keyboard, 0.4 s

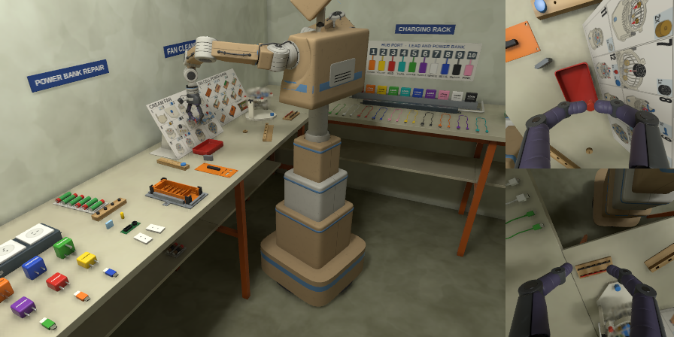R 302 540 2099, 0 100 0, -74 0 -68, 52, tips 0 -35 146, 0 34 147. L -310 579 1675, -1 100 0, -74 0 68, 9, tips 0 14 130, 0 -12 130. Base. Camera 1587, -2 46 89, 100 4 0

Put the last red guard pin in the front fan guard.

L> d23 r36 w60 e32 x9
